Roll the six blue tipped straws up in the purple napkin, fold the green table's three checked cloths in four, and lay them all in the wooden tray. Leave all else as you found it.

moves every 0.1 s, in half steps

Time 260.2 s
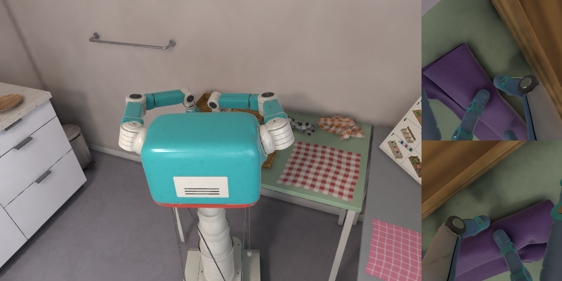C539 R494766606508598517475519405011t500488623i594500611m500512623r404500608e550701558 L458767624508598517526481595012t500513623i596500608m500487623r406500610e397697573

R498500496499500502500 L498502496
R496500492 L496500492499500502500
R496500489497500500500m500501501 L496498489496500502500
R495500486496500502500m500502501 L495498486496500502500
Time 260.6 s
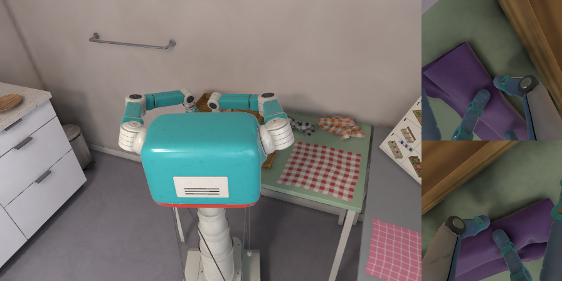C539 R493767604508598516475518405010t500488623i594500611m500511622r404500608e550702558 L457768622507598516526483595011t500513623i596500608m500488623r406500610e396697572

R494500485495500504500 L494498485496500502500
R494498485496500502500m500503502 L494498485496500502500
R494498485496500502500m500504502 L494498485496500502500
R494500485496500502500 L493498487496500502500
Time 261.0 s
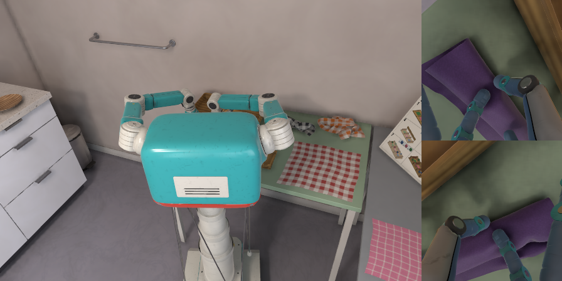C539 R492767602506599513475514404010t500488623i594500611m500511622r404500608e550702558 L456768620506599513526486595011t500513623i596500608m500488623r406500610e395697572

R494500485494500501500m500505502 L493498487496500502500
R494500485494500501500 L494498485496500502500
R494500485496500502500m500506502 L494498485496500502500
R495498484496500502500 L494498485496500502500
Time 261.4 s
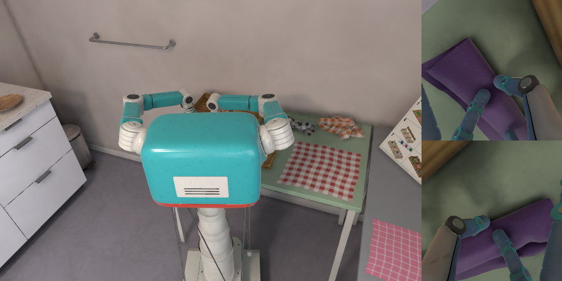C539 R490767599504599509474510404010t500488623i594500611m500511622r404500608e550703558 L454768617504599510526489596011t500513623i596500608m500488623r406500610e393697572

R495498484496500502500 L494500485495498504500m500498501
R494500485496500502500m500506503 L494500485494498501500
R494500488496500502500 L495498486496500502500
R494498488496500502500 L496496489496500502500
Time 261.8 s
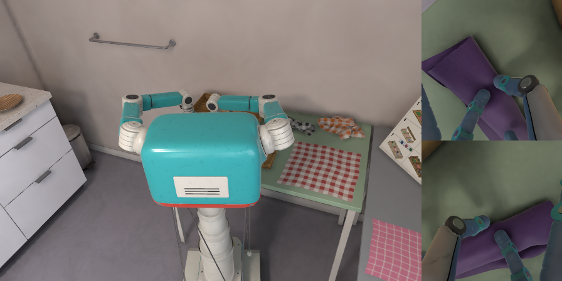C539 R489767596503600506474507404013t500488623i594500611m500514624r404500608e550704557 L453768614503600506526493596011t500513623i596500608m500488623r406500610e392697572

R496498489 L497496490
R498500493499500502500 L498498493
Rm500502501 L498498496
R500498497
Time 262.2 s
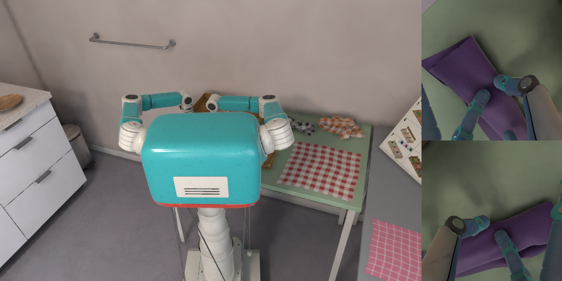C539 R488768594502600505474505404013t500488623i594500611m500514624r404500608e551704557 L452768612502600505525494597012t500513623i596500608m500487623r406500610e392697572

Rm500502501
hold
R501496498t500496500m500505500 L500496497t500504500m500494500
R501486498t500491500i503500497m500512500 L500484497t500509500m500487500
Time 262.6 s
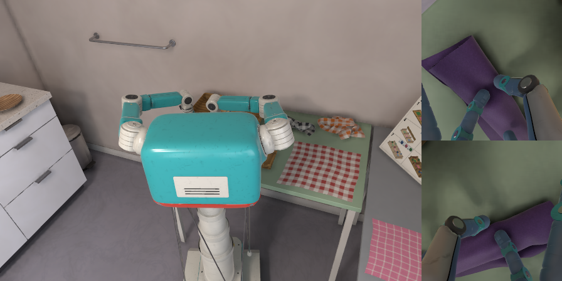C539 R488767594502600505474505403014t500487623i594500611m500514624r404500608e551704557 L452768612502600505526495597013t500513623i596500608m500487623r406500610e392697572

R500472497m500513500 L501470498m500486500
R501456498m500508500 L502454497m500493500
R507446498500498500500m500501500 L505442491499498502500t500502500m500499500
R521444493500492500500m500497500 L513442477499492502500m500502500
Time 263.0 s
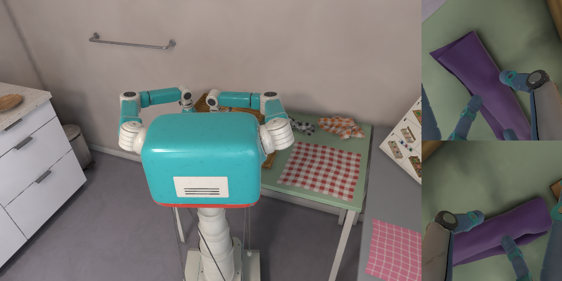C539 R489759594502600505475505403033t500479623i594500611m500525624r404500608e553700558 L453759612502600505525495597032t500521623i596500608m500476623r406500610e391692572

R534446489498488499500 L523446464497486500500m500502500
R548452484497482500500 L531454450497482500500
R557458478497478500500 L535458441497480500500m500501500e508474503
R564462476497478500500 L539462437497478500500
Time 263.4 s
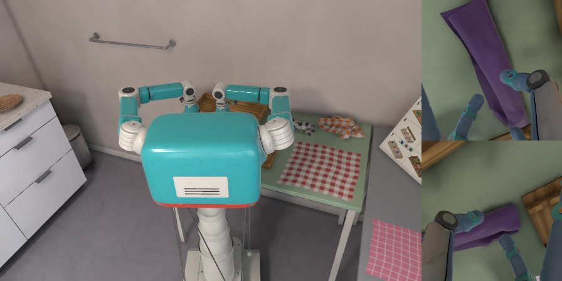C539 R499749591501600504488504401030t500479623i594500611m500522624r404500608e564695557 L459749602501600504512496599031t500522623i596500608m500478623r406500610e391687573

R563462478497478500500 L539462437497478500500
R563462478497478500500e562474482 L538462438497478500500
R563462478497476500500 L538462438496476502500
R563462478497476500500 L539462439496478502500
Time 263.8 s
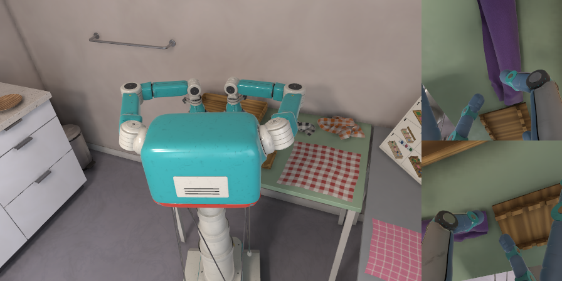C539 R513741586500600503505503400030t500479623i594500611m500522624r404500608e578690553 L467741588500600502495498600030t500522623i596500608m500478623r406500610e396682573

R563464478496478499500 L541464438497478500500
R556466480497480500500 L536466444497480500500
R550468481498482499500 L532468449497482500500
R539476485498486499500 L523474460497486500500
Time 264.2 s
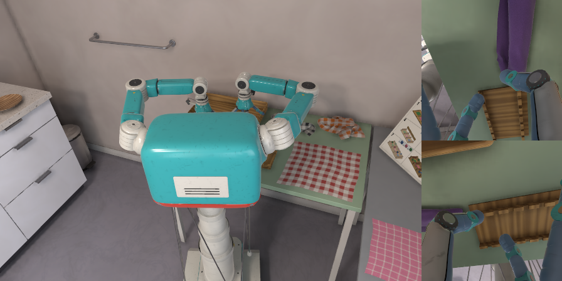C539 R525734581500600501521501402030t500479623i594500611m500522624r404500608e590686547 L475734576500600500480500598030t500522623i596500608m500478623r406500610e403678574

R527482491498490499500 L516482472498490499500
R515490494497494500500 L508490486500494500500
hold
hold
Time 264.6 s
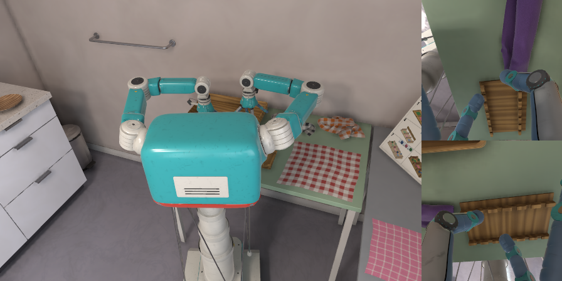C539 R529732580500600500526500403030t500479623i594500611m500522624r404500608e593685545 L477732572500600500474500597030t500522623i596500608m500478623r406500610e405677574

hold
hold
B493500500
B481500500
B469500500
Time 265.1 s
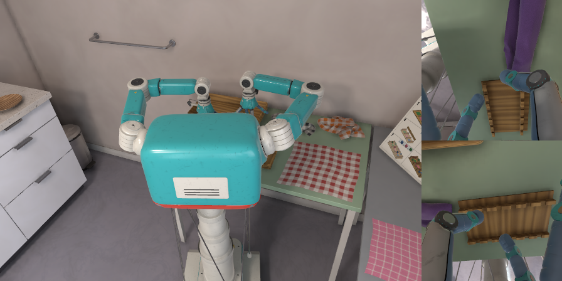C539 R529733577500600499526499403030t500479623i594500611m500522624r404500608e592685541 L477733569500600499475501597030t500522623i596500608m500478623r406500610e405677570

R499492492503500500500 B459500500
R500496497 B450500500
B443500500
B438500500
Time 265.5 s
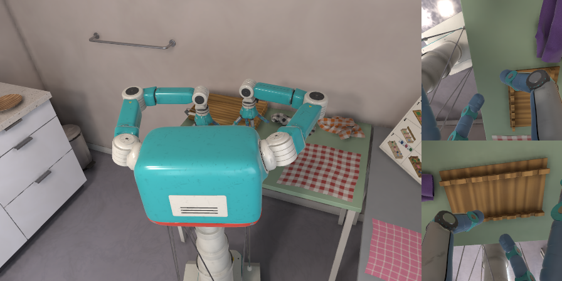C539 R527733555500600500526500403030t500479623i594500611m500522624r404500608e590685520 L475732547500600499475501597030t500522623i596500608m500478623r406500610e402677549

B439500500
B442500500
B447500500
L500498500 B455500500
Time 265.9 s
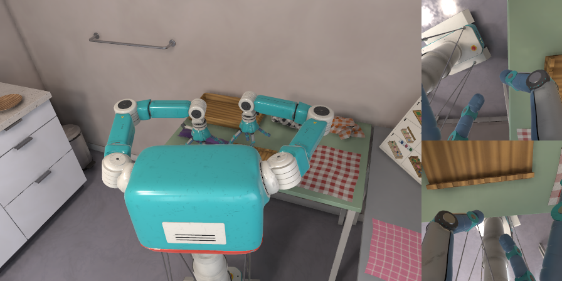C539 R524732530500600500526500403030t500479623i594500611m500522624r404500608e587685494 L472732522500600500475500597030t500522623i596500608m500478623r406500610e400677524

B467500500
B479500500
B491500499
B498500495
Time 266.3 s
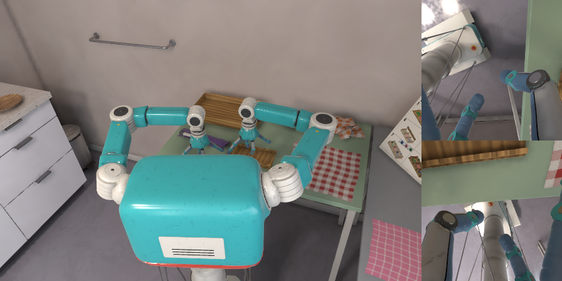C539 R523732520500600501526501403030t500479623i594500611m500522624r404500608e586685485 L471732512500600500475500597030t500522623i596500608m500478623r406500610e399677514

B500500487
B500500477
B501499469
R501496496 B501498462
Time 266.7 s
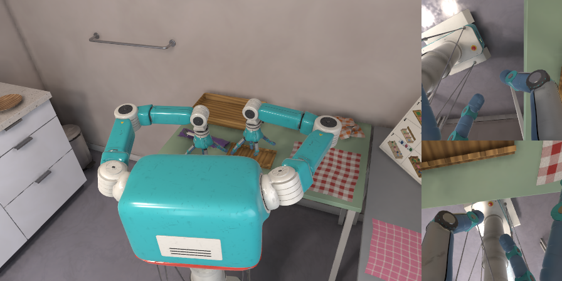C539 R528732516500600501520500402030t500479623i594500611m500522624r404500608e589685478 L476732511500600500480500598030t500522623i596500608m500478623r406500610e404677518

L502500501 B501497456
B501496449
R501498498 B500494444
R501498498 L501496498 B500492439
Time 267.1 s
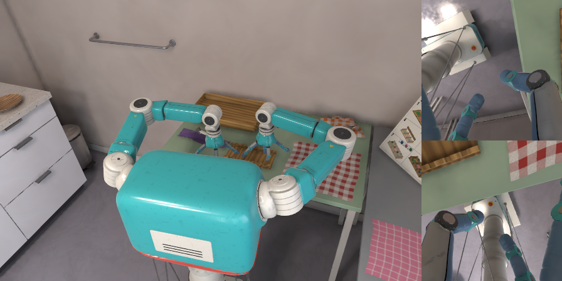C539 R541732507500600500505500400030t500479623i594500611m500522624r404500608e596685459 L489732510500600500496500600030t500522623i596500608m500478623r406500610e418677528

B500489433
R503498500 L503498500 B500487430
B499485429
B499482428
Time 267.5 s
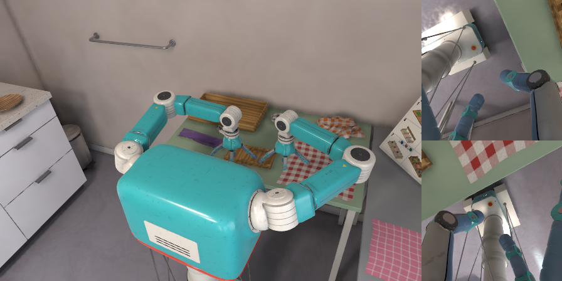C539 R557732491500600500483500401030t500479623i594500611m500522624r404500608e600685432 L507732505500600500517500598030t500522623i596500608m500478623r406500610e442677538

B500479424
B500476423
B501473427
B501470423
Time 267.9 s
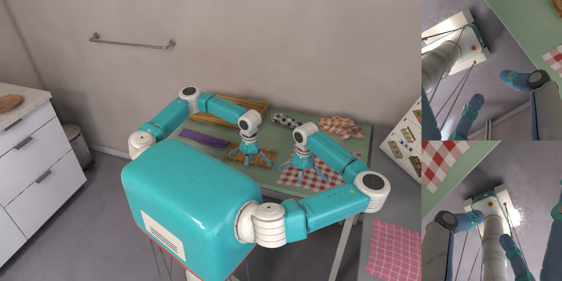C539 R569732470500600500460500408030t500479623i594500611m500522624r404500608e597685402 L524732496499600500540500592030t500522623i596500608m500478623r406500610e468677542

R500498497 B503467425
B505464428
B506463435
B506459451
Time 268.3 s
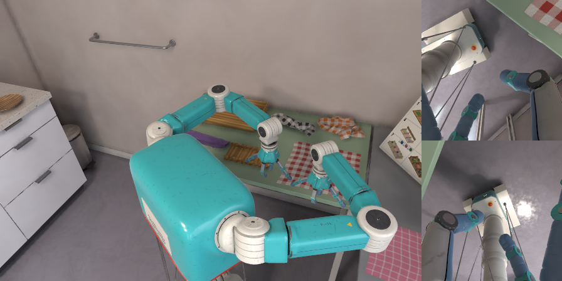C539 R578732444500600500438500422030t500479623i594500611m500522624r404500608e587685372 L540732481499600500562500578030t500522623i596500608m500478623r406500610e499677540

B505456461
B505454467
B504452473
R502498501 B503450480
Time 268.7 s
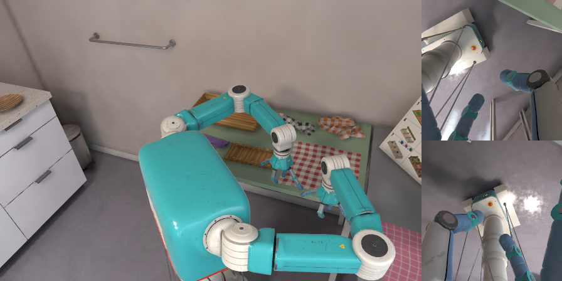C539 R580732430500600500427500432030t500479623i594500611m500522624r404500608e579685356 L549732472500600500573500568030t500522623i596500608m500478623r406500610e517677536

B503449482
B502448485
B502446500
hold
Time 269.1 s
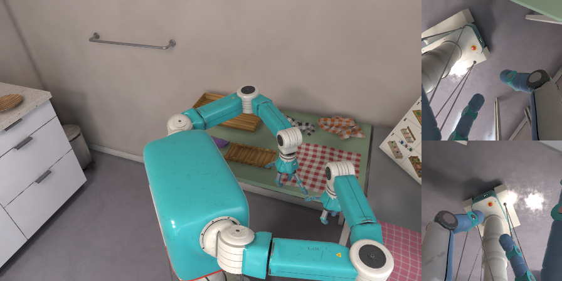C539 R582733423500600500422500437030t500479623i594500611m500522624r404500608e575685351 L553732467499600500578500563030t500522623i596500608m500478623r406500610e525677534

B505446509
B513446517
R504500501 B525447541
L505500506 B536448561
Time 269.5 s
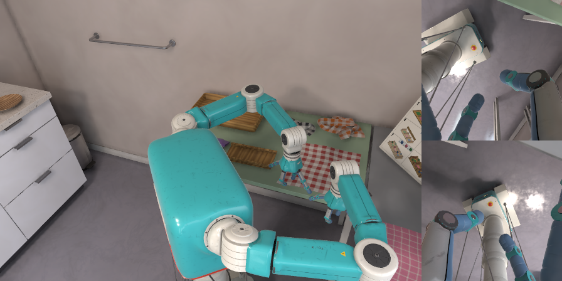C539 R587732425501600500422501437030t500479623i594500611m500522624r404500608e581685353 L558732469500600500578500563030t500522623i596500608m500478623r406500610e531677536

R501498506 B545450576
R499498502 L497498500 B552454586
B557458593
B561462597
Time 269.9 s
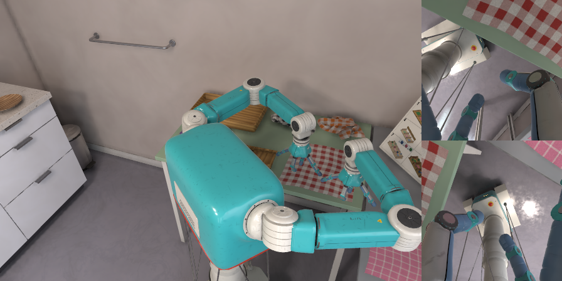C539 R607732451500600500434500425030t500479623i594500611m500522624r404500608e612685379 L571732490500600500567500575030t500522623i596500608m500478623r406500610e533677551

B563465598
R499498502 L499498502 B561469595
B558472589
B552475580
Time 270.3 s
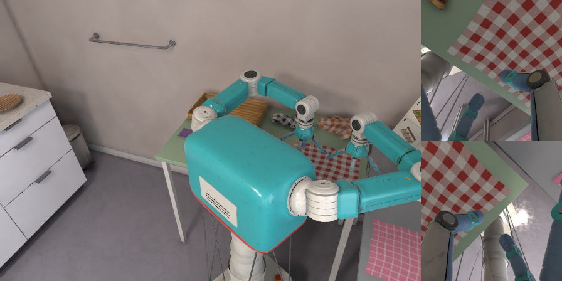C539 R624732486500600500450500413030t500479623i594500611m500522624r404500608e644685416 L581732516499600500550500587030t500522623i596500608m500478623r406500610e531677569

B545478572
B535480561
B524481548
L496494495 B513482535
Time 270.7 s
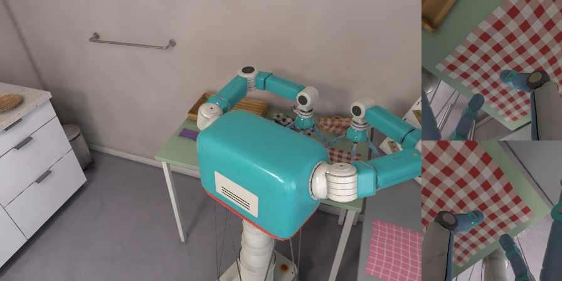C539 R630733506500600500460500408030t500479623i594500611m500522624r404500608e658685439 L584732532499600500540501592030t500522623i596500608m500478623r406500610e528677578

hold
R497496498
hold
hold
